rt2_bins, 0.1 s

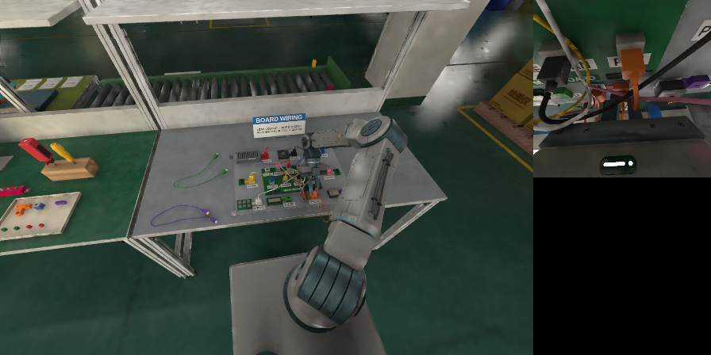R 470 -155 36, -64 1 -77, -2 -100 1, 16. Base. Camera -3 138 801, 60 -10 -79, -16 -99 0

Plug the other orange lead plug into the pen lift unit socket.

0 128 128 128 128 128 128 191 128 128 128
